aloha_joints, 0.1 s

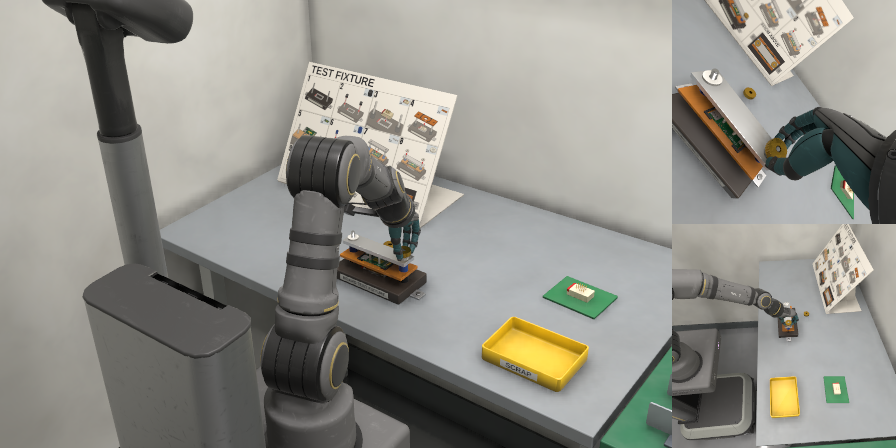R joints -16 16 3 112 -26 18 33, 514 145 93, -1 0 -100, 99 13 -1, 21, tips 14 22 104, 20 56 105, 6 54 105. Torso joints 462. Base. Camera -611 -636 952, 66 56 -50, 62 -78 -5
[-0.273, 0.280, 0.057, 1.951, -0.447, 0.311, 0.582, 0.26, 0.014, 0.022, 0.104, 0.020, 0.056, 0.105, 0.006, 0.054, 0.105, 0.462, 0.000, 0.000, 0.000]

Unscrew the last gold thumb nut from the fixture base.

[0.334, 0.363, 0.624, 1.922, -0.039, 0.310, -0.302, 0.07, 0.015, 0.048, 0.094, 0.018, 0.042, 0.100, 0.005, 0.041, 0.099, 0.462, 0.000, 0.000, 0.000]
